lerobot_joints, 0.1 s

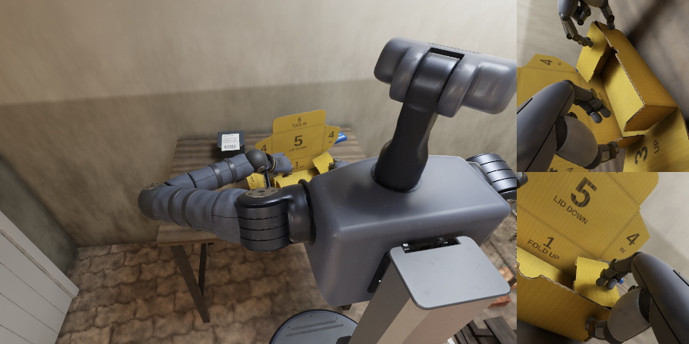R joints 11 32 -55 122 -35 -69 70, 479 -106 70, 53 -1 -85, 85 -1 53, 47, tips 15 17 124, 24 77 125, 7 80 123, -10 41 61, -21 40 56. L joints 58 52 -81 118 45 -42 -16, 501 109 99, 50 8 -86, -16 99 0, 34, tips 15 -23 125, 23 -71 125, 6 -72 126, -10 -40 66, -22 -39 60. Torso joints 772. Base. Camera -278 274 873, 72 -9 -69, -16 -99 -4
{"right_j1.pos": 11.1, "right_j2.pos": 32.1, "right_j3.pos": -54.9, "right_j4.pos": 122.1, "right_j5.pos": -35.1, "right_j6.pos": -68.9, "right_j7.pos": 69.8, "right_grip.pos": 49, "right_thumb_x.pos": 14.8, "right_thumb_y.pos": 16.5, "right_thumb_z.pos": 124.3, "right_index_x.pos": 23.5, "right_index_y.pos": 76.6, "right_index_z.pos": 125.4, "right_middle_x.pos": 6.6, "right_middle_y.pos": 80.1, "right_middle_z.pos": 123.3, "right_ring_x.pos": -10.1, "right_ring_y.pos": 40.8, "right_ring_z.pos": 61.4, "right_little_x.pos": -21.2, "right_little_y.pos": 39.7, "right_little_z.pos": 55.7, "left_j1.pos": 58.0, "left_j2.pos": 51.7, "left_j3.pos": -80.5, "left_j4.pos": 117.7, "left_j5.pos": 45.2, "left_j6.pos": -41.8, "left_j7.pos": -15.8, "left_grip.pos": 35, "left_thumb_x.pos": 14.7, "left_thumb_y.pos": -22.5, "left_thumb_z.pos": 124.7, "left_index_x.pos": 23.3, "left_index_y.pos": -71.0, "left_index_z.pos": 125.4, "left_middle_x.pos": 5.9, "left_middle_y.pos": -71.5, "left_middle_z.pos": 125.7, "left_ring_x.pos": -9.9, "left_ring_y.pos": -40.3, "left_ring_z.pos": 65.7, "left_little_x.pos": -21.6, "left_little_y.pos": -39.1, "left_little_z.pos": 59.7, "t1.pos": 771.9, "forward.pos": 0.0, "left.pos": 0.0, "turn_left.pos": 0.0}

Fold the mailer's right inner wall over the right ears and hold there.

{"right_j1.pos": 11.5, "right_j2.pos": 32.1, "right_j3.pos": -54.5, "right_j4.pos": 120.4, "right_j5.pos": -32.6, "right_j6.pos": -68.3, "right_j7.pos": 69.9, "right_grip.pos": 46, "right_thumb_x.pos": 14.8, "right_thumb_y.pos": 17.5, "right_thumb_z.pos": 124.3, "right_index_x.pos": 23.5, "right_index_y.pos": 77.0, "right_index_z.pos": 125.4, "right_middle_x.pos": 6.0, "right_middle_y.pos": 74.3, "right_middle_z.pos": 125.3, "right_ring_x.pos": -10.3, "right_ring_y.pos": 40.7, "right_ring_z.pos": 62.6, "right_little_x.pos": -20.6, "right_little_y.pos": 39.6, "right_little_z.pos": 56.9, "left_j1.pos": 62.7, "left_j2.pos": 54.2, "left_j3.pos": -81.6, "left_j4.pos": 113.6, "left_j5.pos": 65.6, "left_j6.pos": -38.4, "left_j7.pos": -25.6, "left_grip.pos": 59, "left_thumb_x.pos": 14.6, "left_thumb_y.pos": -11.0, "left_thumb_z.pos": 124.7, "left_index_x.pos": 24.1, "left_index_y.pos": -82.1, "left_index_z.pos": 125.3, "left_middle_x.pos": 5.9, "left_middle_y.pos": -82.6, "left_middle_z.pos": 125.6, "left_ring_x.pos": -10.0, "left_ring_y.pos": -40.3, "left_ring_z.pos": 65.3, "left_little_x.pos": -21.3, "left_little_y.pos": -38.9, "left_little_z.pos": 59.2, "t1.pos": 771.2, "forward.pos": 0.0, "left.pos": 0.0, "turn_left.pos": 0.0}
